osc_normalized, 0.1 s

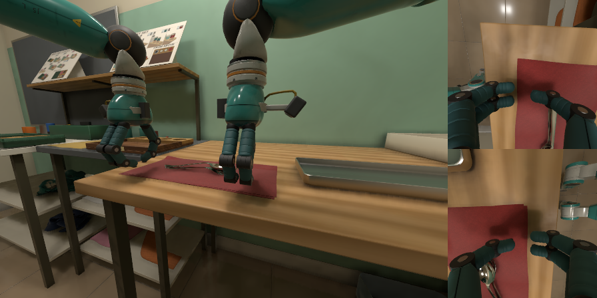R 416 75 24, -1 0 -100, -100 1 1, 21, tips 0 -20 130, 12 19 130, -12 19 131. L 420 316 25, 0 1 -100, 100 0 0, 22, tips 0 20 129, 12 -19 131, -12 -19 131. Base. Camera 176 30 120, 93 31 -18, 32 -95 0

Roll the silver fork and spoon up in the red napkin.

[0.001, -0.001, -0.033, 0.000, 0.000, 0.000, 0.66, 0.000, 0.000, 0.000, 0.000, 0.000, 0.000, 0.000, 0.000, 0.000, 0.002, 0.000, -0.033, 0.000, 0.000, 0.000, 0.64, 0.000, 0.000, 0.000, 0.000, 0.000, 0.000, 0.000, 0.000, 0.000, 0.000, 0.000, 0.000]
